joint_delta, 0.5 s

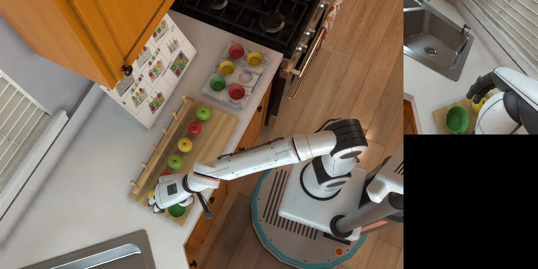R joints -31 1 107 -11 39 -8, 556 320 91, 2 2 -100, 87 49 3, 78, tips 21 17 176, 34 116 178, 9 116 178, -14 57 94, -30 56 84. Torso joints 408. Base. Camera 274 475 1460, 19 -30 -93, -93 -35 -8

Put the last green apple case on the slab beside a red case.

R498518531510445521501t500499500i500499500m500500500r500500499l500500500
